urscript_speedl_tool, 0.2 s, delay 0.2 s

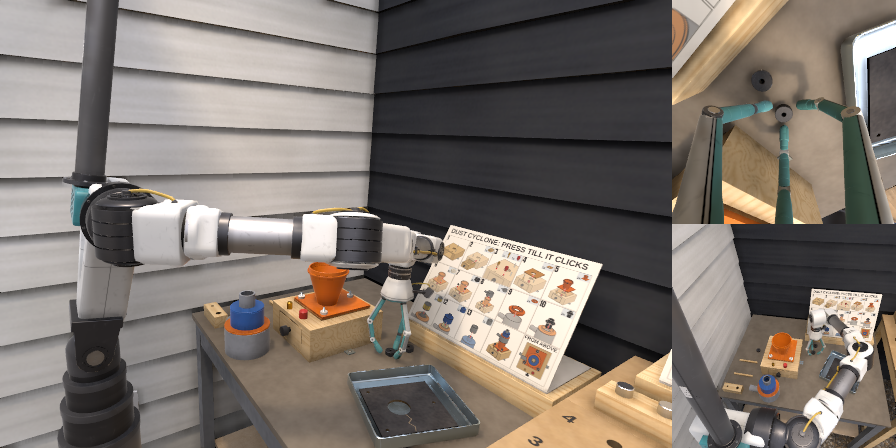R 168 562 999, -5 100 -7, -59 -9 -80, 42, tips 0 -27 199, 25 14 200, -23 14 200. Base. Camera 579, 1 22 98, 100 -4 0

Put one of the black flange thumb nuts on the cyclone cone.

speedl(in_tool([0.001, 0.001, -0.008, 0.00, 0.00, 0.00]), a=5)
rq_move(241)
set_thumb([0.000, -0.005, 0.000])
set_index([-0.003, -0.003, -0.009])
set_middle([0.004, -0.002, -0.009])
set_base([0.000, 0.000, 0.00])
